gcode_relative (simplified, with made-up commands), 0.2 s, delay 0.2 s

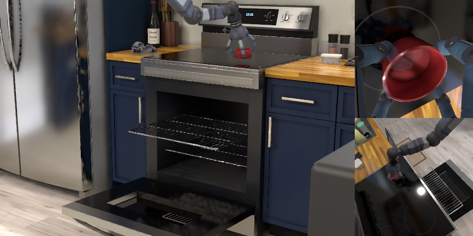R 618 22 973, 38 1 -93, 68 -68 27, 80, tips 0 -48 146, 48 0 146, 0 48 146, -49 0 146. Base. Camera -1566 -2132 1342, 61 76 -23, 78 -63 0

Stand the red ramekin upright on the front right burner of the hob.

G91 G1 X-1.3 Y-0.7 Z-3.9 A0.0 B0.0 C0.0 S65.6
